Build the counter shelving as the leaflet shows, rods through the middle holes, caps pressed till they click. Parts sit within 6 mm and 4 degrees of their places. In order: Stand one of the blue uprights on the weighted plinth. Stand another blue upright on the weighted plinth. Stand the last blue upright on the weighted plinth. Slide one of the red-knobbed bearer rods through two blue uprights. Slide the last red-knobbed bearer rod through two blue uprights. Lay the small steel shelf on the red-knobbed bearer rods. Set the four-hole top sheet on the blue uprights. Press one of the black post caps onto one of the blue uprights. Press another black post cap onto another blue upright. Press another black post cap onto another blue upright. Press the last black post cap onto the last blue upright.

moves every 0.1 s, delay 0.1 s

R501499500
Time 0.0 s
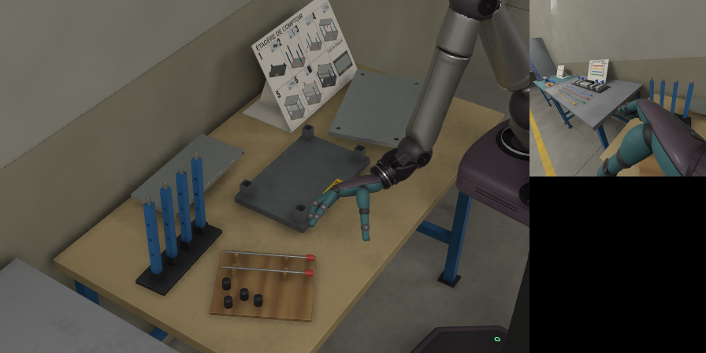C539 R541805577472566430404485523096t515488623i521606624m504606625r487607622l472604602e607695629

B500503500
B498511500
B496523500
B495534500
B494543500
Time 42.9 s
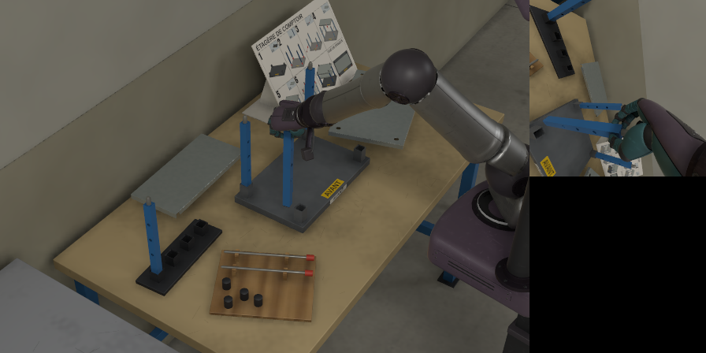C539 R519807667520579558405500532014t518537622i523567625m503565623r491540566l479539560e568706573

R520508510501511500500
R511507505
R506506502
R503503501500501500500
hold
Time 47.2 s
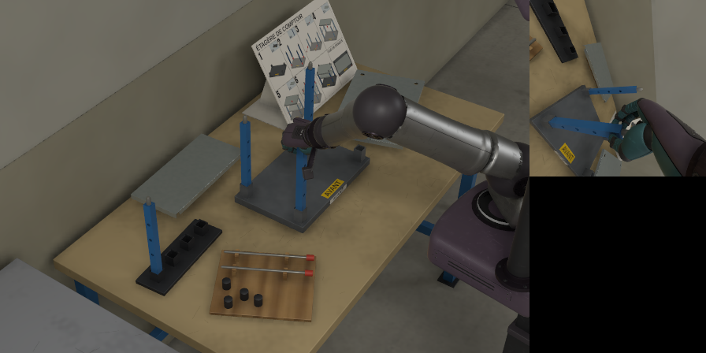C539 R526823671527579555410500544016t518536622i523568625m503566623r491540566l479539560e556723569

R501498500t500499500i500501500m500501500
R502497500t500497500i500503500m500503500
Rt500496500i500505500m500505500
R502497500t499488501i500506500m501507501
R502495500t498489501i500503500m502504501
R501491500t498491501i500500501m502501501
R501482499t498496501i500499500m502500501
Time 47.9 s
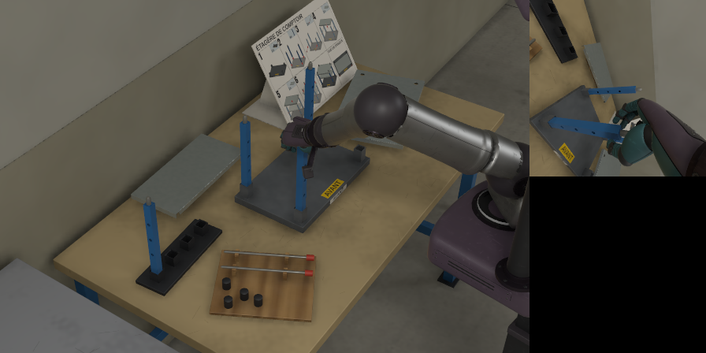C539 R526822671527579555410500544034t517524623i523574625m505573624r491540566l479539560e556721569

R500474498t499498501
R500467496
R499465495
R499469495
R500477496
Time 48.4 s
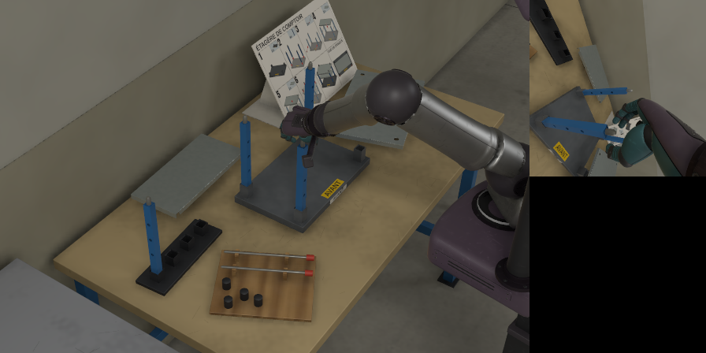C539 R525811669527579555410500544037t515521624i523573625m506573625r491540566l479539560e564711568

R500486498
hold
hold
hold
R502499500
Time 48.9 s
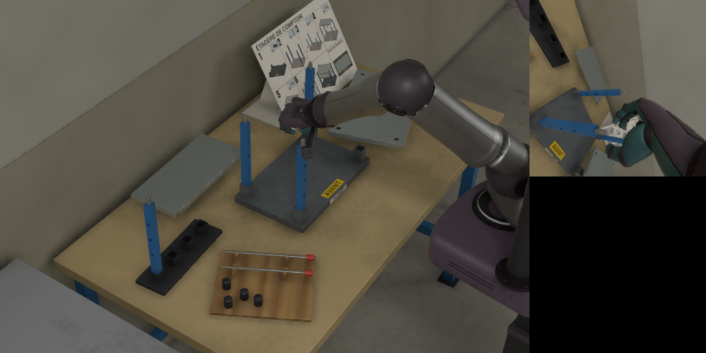C539 R525807669527579555410500544037t515521624i523573625m506573625r491540566l479539560e566709568

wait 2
B501500500
B509501500
B522503500
B531505500
B530505500
B518503500
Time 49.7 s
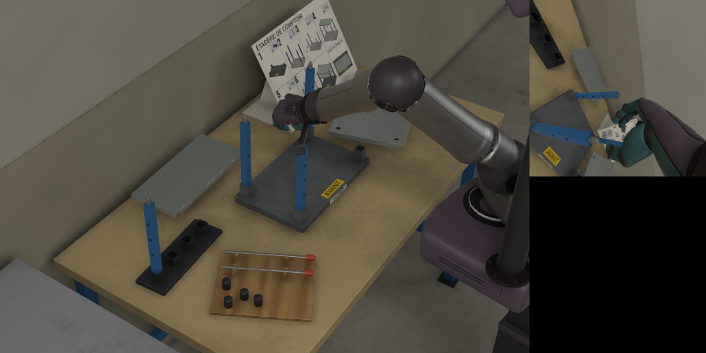C539 R517807674527579555410500544037t515521624i523573625m506573625r491540566l479539560e557709574

hold
hold
hold
hold
hold
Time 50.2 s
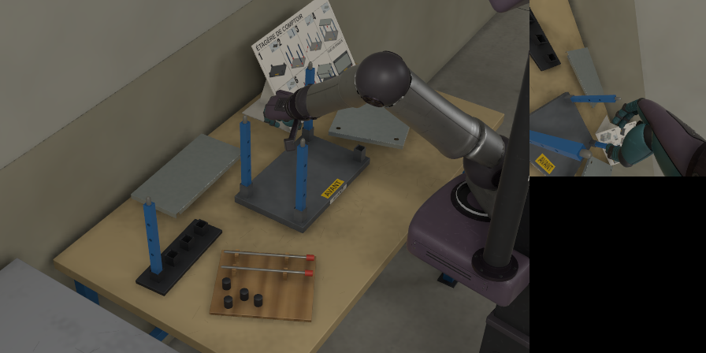C539 R515806675527579555410499544037t515521624i523573625m506573625r491540566l479539560e556709575

hold
hold
R501499499
R497500495500497500500
R491500489500494500500
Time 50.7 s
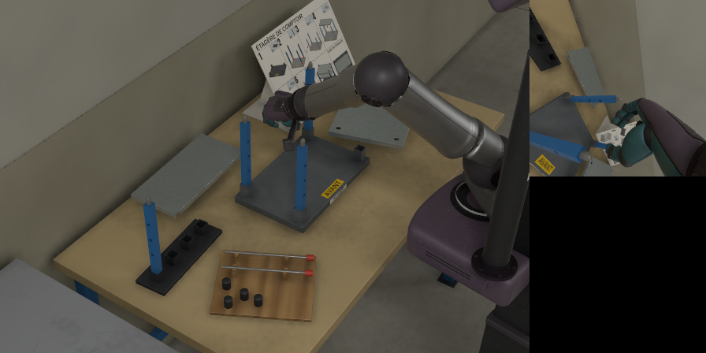C539 R514807675527579555410500544037t515521624i523573625m506573625r491540566l479539560e556709575

R481501479500487500500
R472501469500481500500
R462502458500475501500
R455502450500471501500
R451503446501469501500
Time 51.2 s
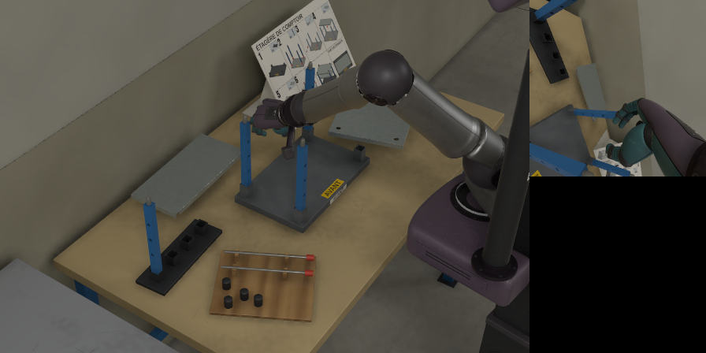C539 R503808665514579560403500523037t515521624i523573625m506573625r491540566l479539560e559706574

R449503445501467501500
R448502445500467501500
R448502445500467500500
R448502446500467500500e499497525
R448502446500466501500
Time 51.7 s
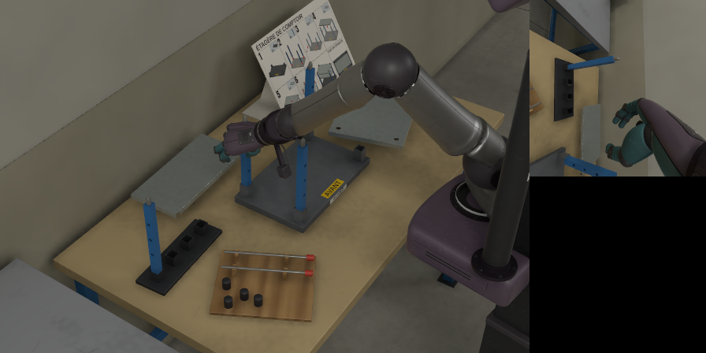C539 R481809643486578561402500478037t515521624i523573625m506573625r491540566l479539560e560704579

R448502448500466501500
R447502451500466501500
R443502459500467501500e484516543
R440501469499467501500e477526539
R441500483499470501500
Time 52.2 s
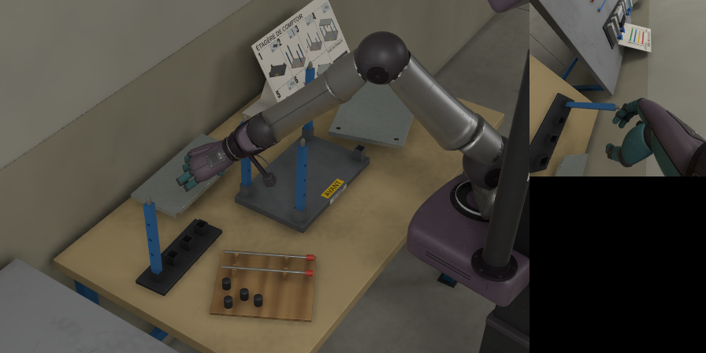C539 R457811622459577549423500436037t515521624i523573625m506573625r491540566l479539560e555709593

R446501494500473500500
R459502501500479500500
R471502503500485500500
R484501503
R493500502500496500500
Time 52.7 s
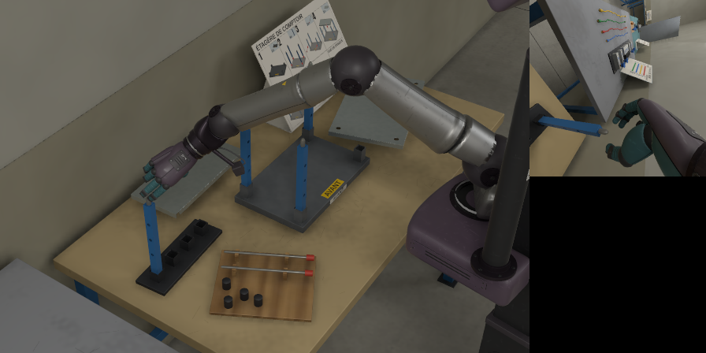C539 R438811619447577534446500416037t515521624i523573625m506573625r491540566l479539560e546720599

R499499501
hold
hold
hold
R501503501
R500509501
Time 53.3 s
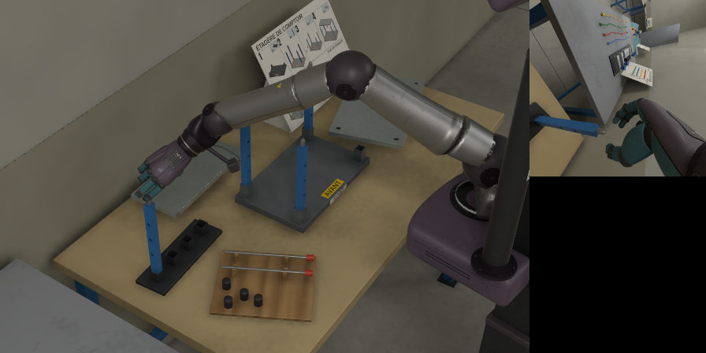C539 R436812619446577532449500414037t515521624i523573625m506573625r491540566l479539560e545723599

R498518502
R497526502
R498530502
R499529502
R501523501
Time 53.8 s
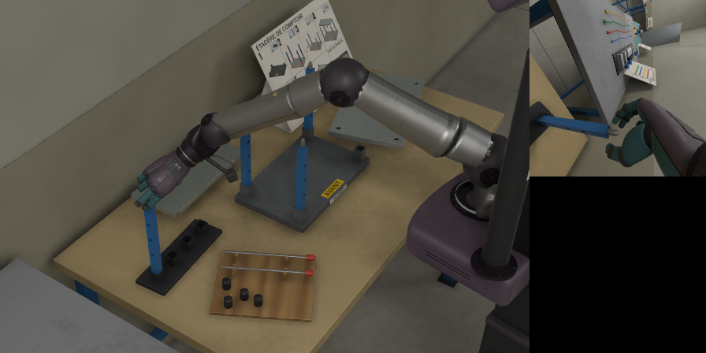C539 R434822620446578532449500414037t515521624i523573625m506573625r491540566l479539560e542729602

R501516501
R502509500
hold
R502501500
hold
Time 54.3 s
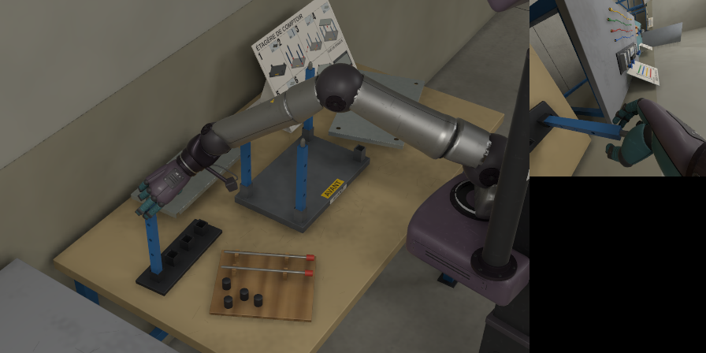C539 R434826620445577532449500414037t515521624i523573625m506573625r491540566l479539560e541732603

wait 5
R502498500
hold
hold
Rt500510501i498496501m497495501
R502499500t502517498i499491498m498491497
Rt503522494i500490498m499491497
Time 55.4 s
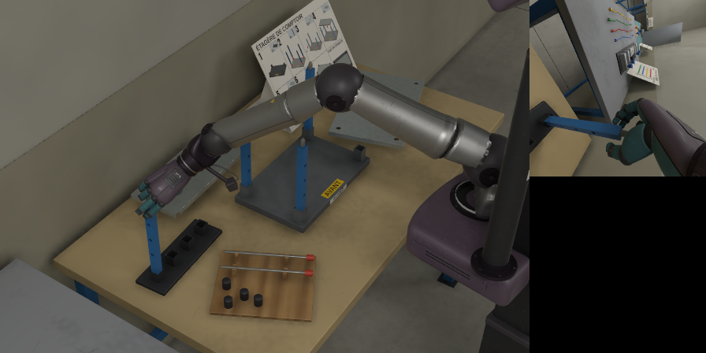C539 R434826620445577532449500414029t515526625i522571626m504570626r491540566l479539560e541732603

Rt503521493i500491498m500491497
Rt503521491i499491497m500491496
Rt502521490i499491497
Rt501521490
Ri500490497
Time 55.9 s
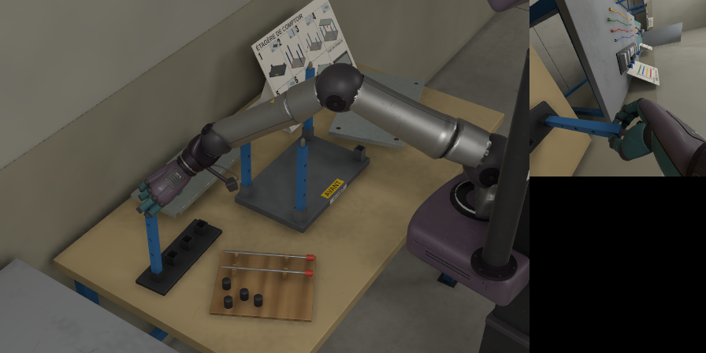C539 R434826620446577532449500414014t518538622i523568624m503566623r491540566l479539560e541732603

hold
Ri499489497
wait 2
R502496500
R502491500
R502483500
R502475499
R502468500
R503464500
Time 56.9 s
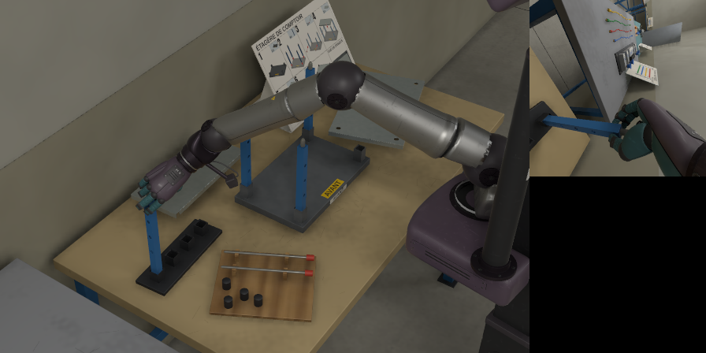C539 R435823620446577532449500414014t518538622i523568624m503566623r491540566l479539560e542729602

R508465505500502500500
R515469511500504500500
R526477520499508500500
R536483530500511500500
R546490538500515500500
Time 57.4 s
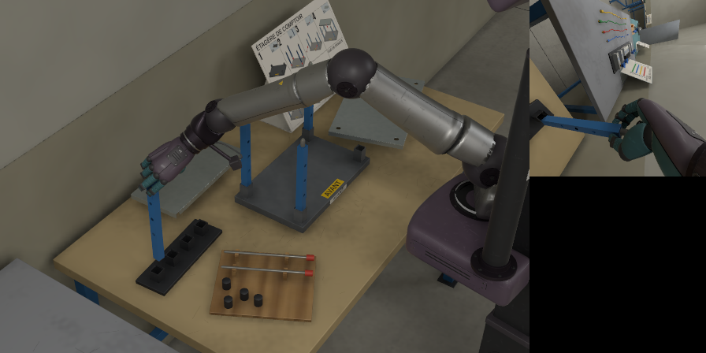C539 R438810623447577534446500416014t518538622i523568624m503566623r491540566l479539560e546720600

R553494543500517500500
R556497545500518500500
R557498546500518499500
R558498546500518499500
R558498547500518499500
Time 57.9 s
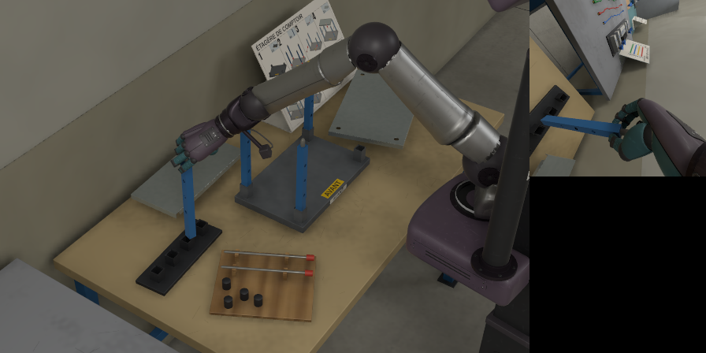C539 R461808642457578546427499432014t518538622i523568624m503566623r491540566l479539560e559706605

R558499547499518500500
R557499547500518500500
R557498547500518500500
R557498547500518499500
R557498548500518499500
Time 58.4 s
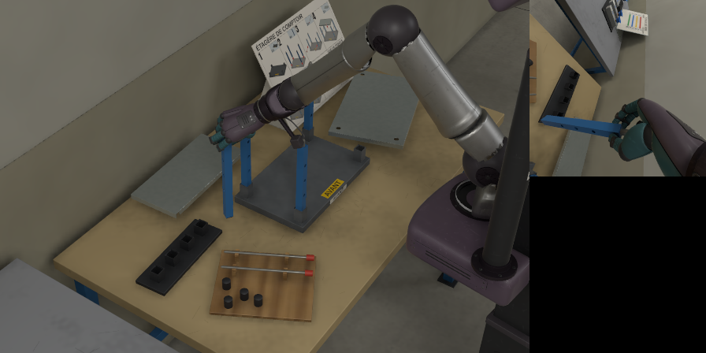C539 R481808660468578554413499450014t518538622i523568624m503566623r491540566l479539560e565701607

R557498547500518500500
R557498547500518500500
R557498547500518500500
R557498548500519500500
R557498548500519500500
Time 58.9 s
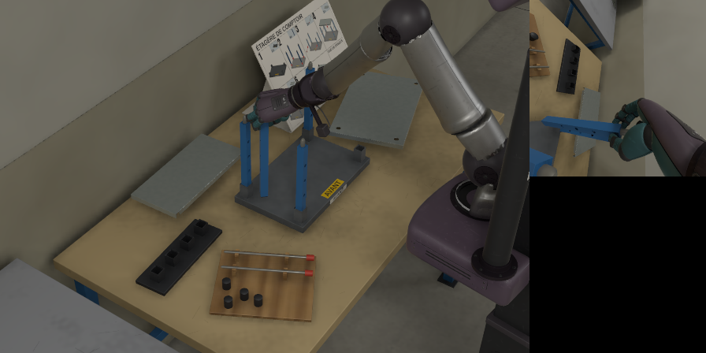C539 R507807681484578560403499476014t518538622i523568624m503566623r491540566l479539560e572698611

R557498548500518499500
R557498548500518500500e506501513
R557498548500518500500e505503515
R557498548500518500500e504504516
R556498548500518500500
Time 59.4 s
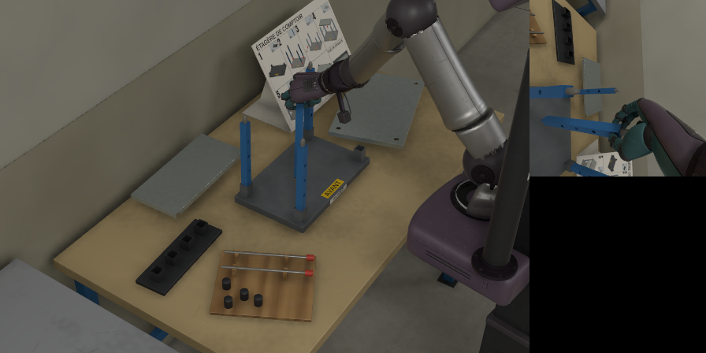C539 R530807701500578562400499501014t518538622i523568624m503566623r491540566l479539560e574698617

R556498548500518500500
R556498548500518500500
R556498548500518500500
R556498548500518499500
R555499546500518499500
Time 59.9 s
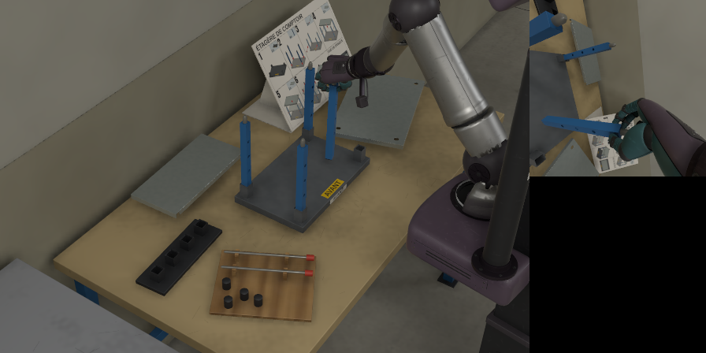C539 R553806721516579560404500526014t518538622i523568624m503566623r491540566l479539560e578700626

R548501541500516500500
R540504533500513500500e502513521
R528507523500509500500
R518508514
R510508507500503500500
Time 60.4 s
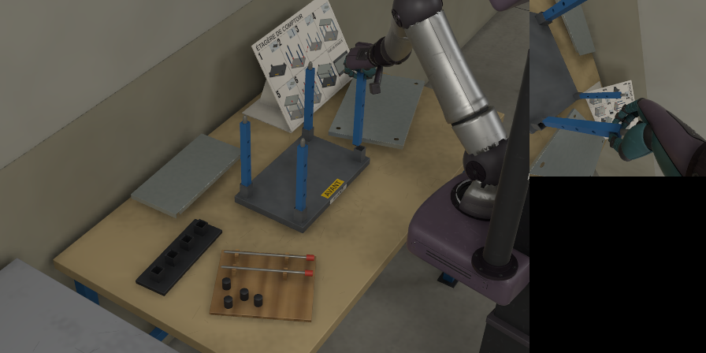C539 R570808735527579555410500544014t518538622i523568624m503566623r491540566l479539560e579705634

R505506503
hold
hold
hold
hold
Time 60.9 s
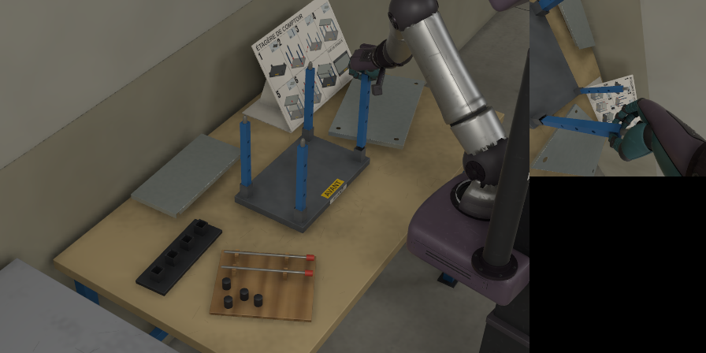C539 R572811737528579554411500546014t518538622i523568624m503566623r491540566l479539560e578706635

hold
R500499499
R499500498
hold
hold
hold
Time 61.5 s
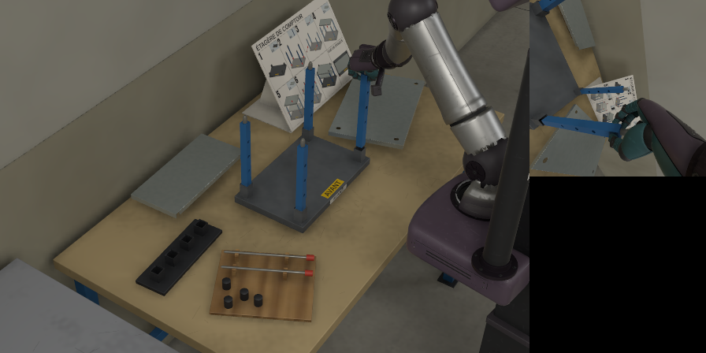C539 R571811736528579554411500546014t518538622i523568624m503566623r491540566l479539560e578706635

hold
hold
R501500499500498500500
R501501499500497500500
R501502499500496500500
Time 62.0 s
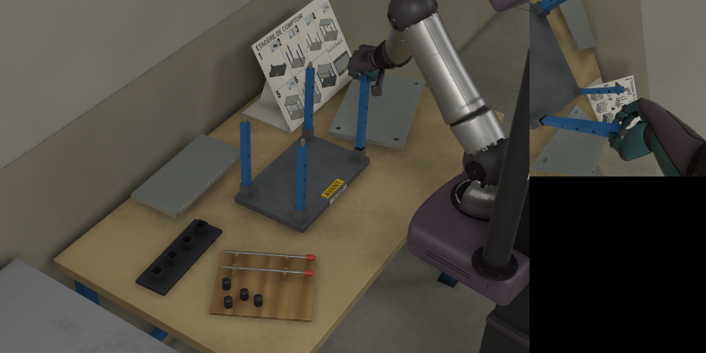C539 R572811736528579555410501544014t518538622i523568624m503566623r491540566l479539560e578707635

R501503499
R501505500
R501506500
R501506499
R501506499
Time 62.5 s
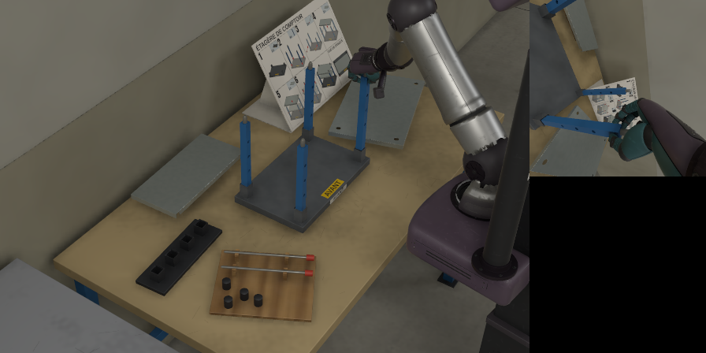C539 R572813737526579555409501542014t518538622i523568624m503566623r491540566l479539560e578708637

R501506499
R501506499
R501506499
R501506499
R501506499
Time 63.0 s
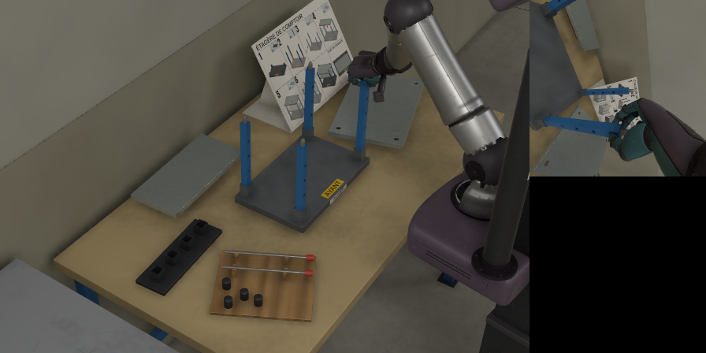C539 R572816736526579555409501542014t518538622i523568624m503566623r491540566l479539560e576710638

R501506499
R501506499
R501507499
R501507499
R501506499
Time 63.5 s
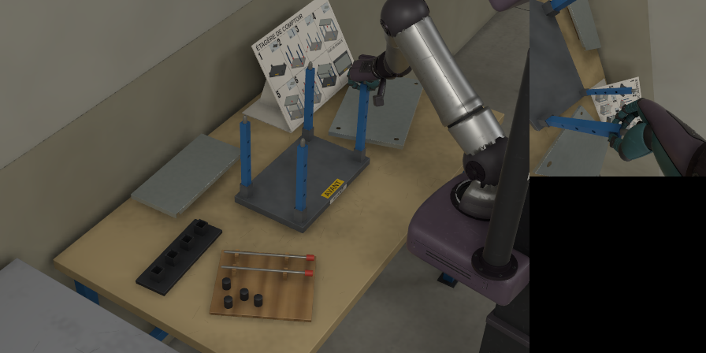C539 R572819736526579555409501542014t518538622i523568624m503566623r491540566l479539560e575712639

R501506499
R501506499
R501507499
R501506499
R500505499
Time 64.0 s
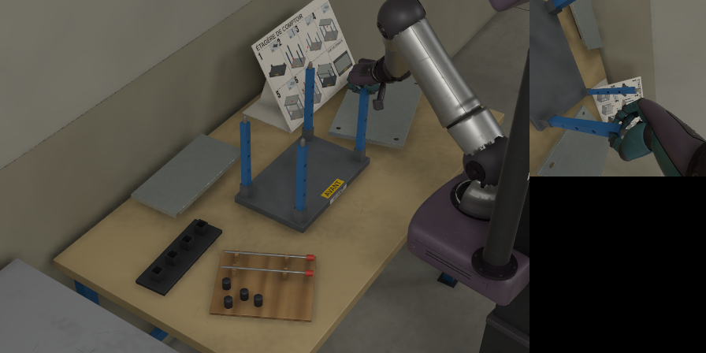C539 R572822736526579555409501542014t518538622i523568624m503566623r491540566l479539560e573714640

R500503499
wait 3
Rt500510496i500494499m500495498
R501499499t501500500i500499500m500499500
Rt500498500i500502500m500502500
R501498499t500497500i500504500m500504500
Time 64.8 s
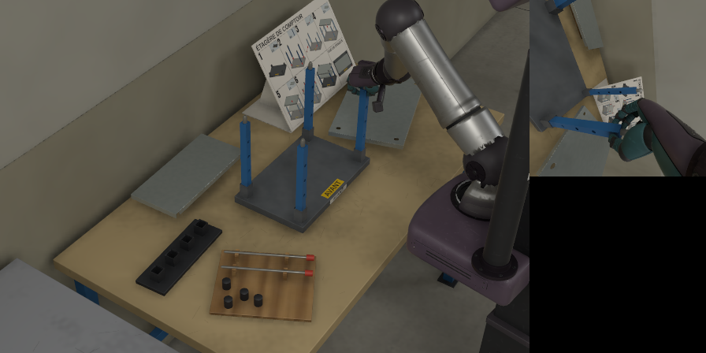C539 R572823736526579556409500542016t518537622i523568625m503566623r491540566l479539560e573715640

R501498500t499490501i500506500m501507501
R501497500t498487501i500506500m502507501
R501494500t498489501i500501500m502502501
R501490499t498494501i501498501m502499501
R501482498m501499501
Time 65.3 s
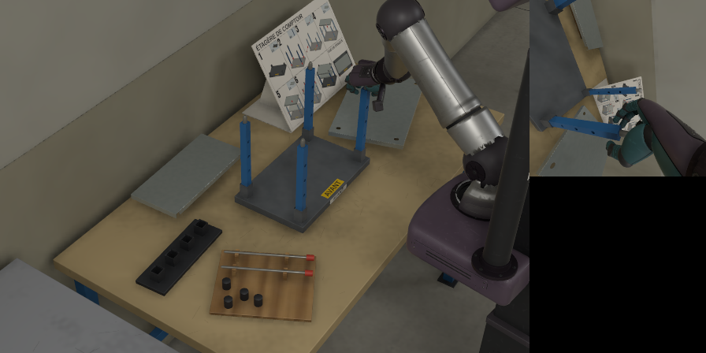C539 R572822736526579555409501542036t517524623i523575625m505574624r491540566l479539560e573714640

R500474497t499499501
R499468495
R499465494
R499469494
R499476495
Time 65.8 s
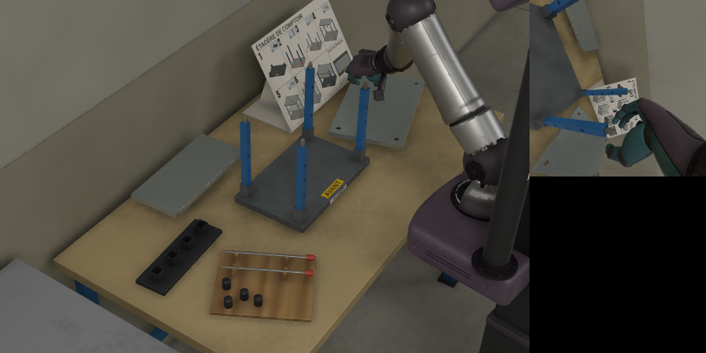C539 R571813735526579556409501542037t515521624i524573626m506573625r491540566l479539560e578707636

R500486497e503493493
Re499498496
hold
hold
hold
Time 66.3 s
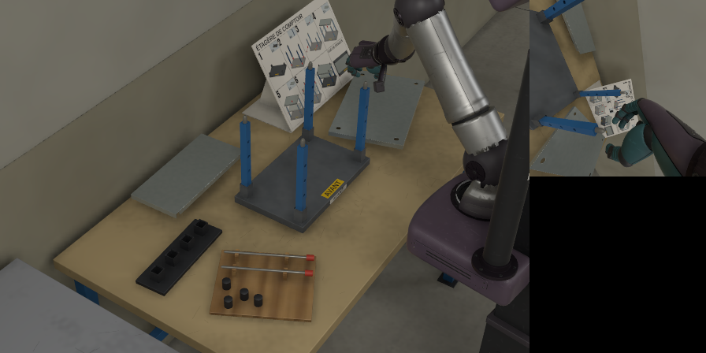C539 R571807734526579555409501542037t515521624i524573626m506573625r491540566l479539560e580703633

hold
Rt500496501i499505501m500496498
Rt500486502i497516502m499483487
Rt500476500i495523500m499475471
Rt500473498i493525497m500477457
Rt500481497i494517496m501488469
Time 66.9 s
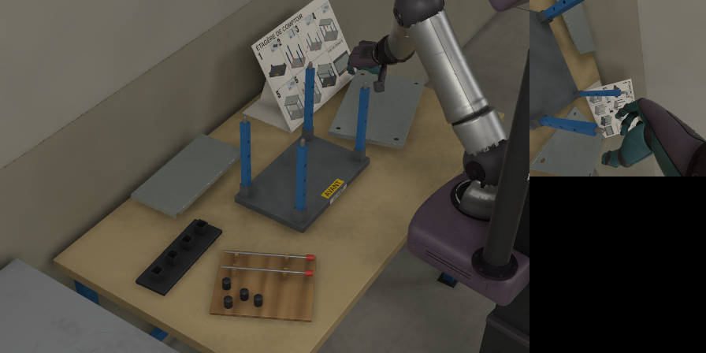C539 R571807734526579555409501542059t515498625i519597626m505546594r491540566l479539560e580703633

Rm501497485
Rm501499494
Rm500501495
R500500498t500505501i500494500
R499502494500502501500t500511501i500488500
